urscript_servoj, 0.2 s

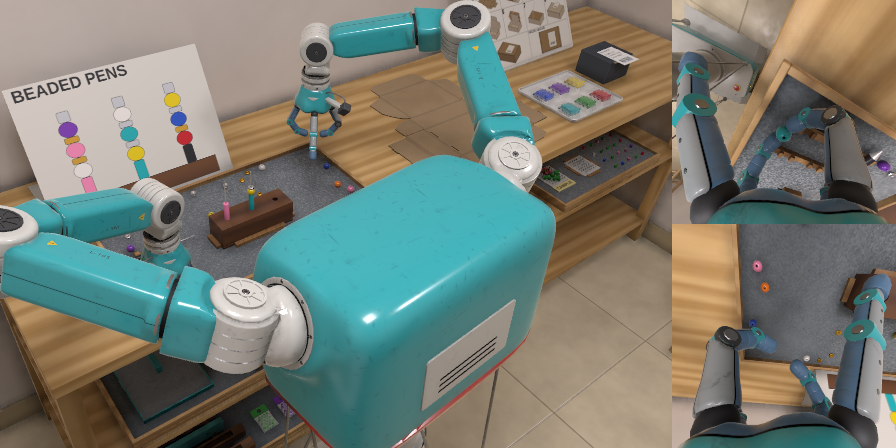R joints 110 58 -100 91 114 -78 0, 512 -226 147, 0 0 -100, 65 76 0, 24, tips 0 -19 111, 92 0 112, 0 19 111, -96 0 109. L joints 96 65 -96 125 -87 69 149, 377 216 40, -1 -1 -100, 31 95 -1, 12, tips 0 13 111, 91 0 113, 0 -13 111, -92 0 112. Torso joints 335. Base. Camera -418 564 930, 56 -52 -65, -65 -76 6
servoj([1.9285, 1.0110, -1.7461, 1.5882, 1.9815, -1.3548, 0.0002]) # right
rq_move(207) # right
set_thumb([0.000, -0.019, 0.111]) # right
set_index([0.092, 0.000, 0.112]) # right
set_middle([0.000, 0.019, 0.111]) # right
set_ring([-0.096, 0.000, 0.109]) # right
servoj([1.6731, 1.1424, -1.6708, 2.1877, -1.5245, 1.1972, 2.6010]) # left
rq_move(231) # left
set_thumb([0.000, 0.013, 0.111]) # left
set_index([0.091, 0.000, 0.113]) # left
set_middle([0.000, -0.013, 0.111]) # left
set_ring([-0.092, 0.000, 0.112]) # left
set_torso([0.335])
set_base([0.000, 0.000, 0.0000])

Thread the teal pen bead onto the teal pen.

set_index([0.095, 0.000, 0.110]) # right
set_ring([-0.097, 0.000, 0.108]) # right
servoj([1.7500, 1.1223, -1.6078, 2.1543, -1.4088, 1.2682, 2.5912]) # left
rq_move(255) # left
set_thumb([0.000, 0.010, 0.110]) # left
set_index([0.088, 0.000, 0.115]) # left
set_middle([0.000, -0.009, 0.109]) # left
set_ring([-0.091, 0.000, 0.113]) # left
set_base([0.000, 0.000, -0.0003])
